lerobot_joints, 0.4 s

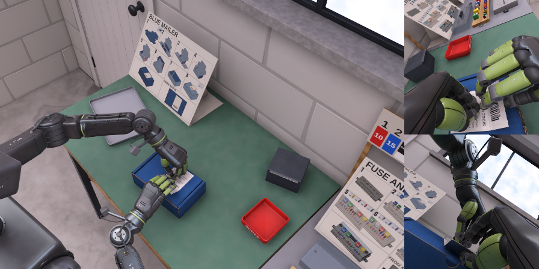R joints 13 26 -59 117 -71 -61 83, 471 -64 947, 89 3 -46, 46 1 89, 20, tips 15 27 125, 21 62 126, 4 62 125, -12 63 121, -27 65 109. L joints 70 13 -70 72 88 -64 -22, 515 -64 934, -13 -5 -99, -27 96 -2, 0, tips 14 -43 123, 21 -51 125, 4 -47 123, -12 -49 120, -28 -53 109. Torso joints 435. Base. Camera 18 -572 2012, 50 39 -77, 61 -79 0
{"right_j1.pos": 12.6, "right_j2.pos": 26.2, "right_j3.pos": -58.6, "right_j4.pos": 117.5, "right_j5.pos": -70.6, "right_j6.pos": -61.0, "right_j7.pos": 83.4, "right_grip.pos": 21, "right_thumb_x.pos": 15.1, "right_thumb_y.pos": 26.7, "right_thumb_z.pos": 124.7, "right_index_x.pos": 20.8, "right_index_y.pos": 62.2, "right_index_z.pos": 125.6, "right_middle_x.pos": 4.5, "right_middle_y.pos": 62.0, "right_middle_z.pos": 125.1, "right_ring_x.pos": -12.1, "right_ring_y.pos": 62.6, "right_ring_z.pos": 121.3, "right_little_x.pos": -27.2, "right_little_y.pos": 65.1, "right_little_z.pos": 109.2, "left_j1.pos": 70.4, "left_j2.pos": 13.5, "left_j3.pos": -70.5, "left_j4.pos": 71.9, "left_j5.pos": 88.0, "left_j6.pos": -64.5, "left_j7.pos": -21.7, "left_grip.pos": 0, "left_thumb_x.pos": 14.4, "left_thumb_y.pos": -43.4, "left_thumb_z.pos": 123.0, "left_index_x.pos": 20.6, "left_index_y.pos": -50.5, "left_index_z.pos": 125.3, "left_middle_x.pos": 4.0, "left_middle_y.pos": -47.2, "left_middle_z.pos": 123.1, "left_ring_x.pos": -12.2, "left_ring_y.pos": -48.9, "left_ring_z.pos": 120.4, "left_little_x.pos": -27.6, "left_little_y.pos": -53.3, "left_little_z.pos": 109.4, "t1.pos": 434.6, "forward.pos": 0.0, "left.pos": 0.0, "turn_left.pos": 0.0}

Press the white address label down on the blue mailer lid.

{"right_j1.pos": 11.3, "right_j2.pos": 26.5, "right_j3.pos": -59.1, "right_j4.pos": 118.9, "right_j5.pos": -71.7, "right_j6.pos": -61.7, "right_j7.pos": 83.0, "right_grip.pos": 19, "right_thumb_x.pos": 15.6, "right_thumb_y.pos": 29.5, "right_thumb_z.pos": 123.9, "right_index_x.pos": 20.8, "right_index_y.pos": 62.3, "right_index_z.pos": 125.6, "right_middle_x.pos": 4.5, "right_middle_y.pos": 61.5, "right_middle_z.pos": 124.9, "right_ring_x.pos": -12.1, "right_ring_y.pos": 62.8, "right_ring_z.pos": 121.4, "right_little_x.pos": -27.1, "right_little_y.pos": 65.3, "right_little_z.pos": 109.2, "left_j1.pos": 70.0, "left_j2.pos": 13.5, "left_j3.pos": -70.7, "left_j4.pos": 71.6, "left_j5.pos": 88.0, "left_j6.pos": -64.5, "left_j7.pos": -21.9, "left_grip.pos": 0, "left_thumb_x.pos": 17.8, "left_thumb_y.pos": -65.4, "left_thumb_z.pos": 113.4, "left_index_x.pos": 19.5, "left_index_y.pos": -36.6, "left_index_z.pos": 119.3, "left_middle_x.pos": 4.2, "left_middle_y.pos": -44.1, "left_middle_z.pos": 122.3, "left_ring_x.pos": -12.6, "left_ring_y.pos": -50.4, "left_ring_z.pos": 122.0, "left_little_x.pos": -27.7, "left_little_y.pos": -53.2, "left_little_z.pos": 109.4, "t1.pos": 434.4, "forward.pos": -0.2, "left.pos": 0.0, "turn_left.pos": 0.0}
